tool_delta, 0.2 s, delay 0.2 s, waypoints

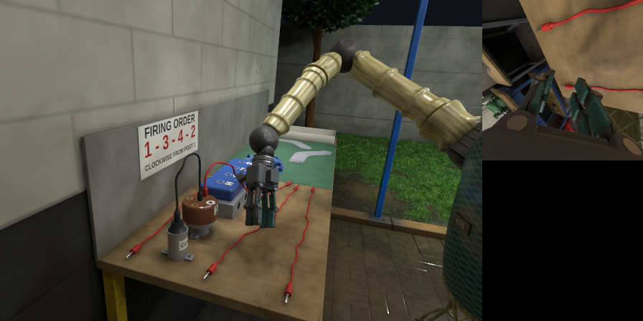R 73 389 703, -2 80 -61, 77 40 50, 40. Camera 520, 2 31 95, 100 -5 0

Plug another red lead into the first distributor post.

R480478560517490538500
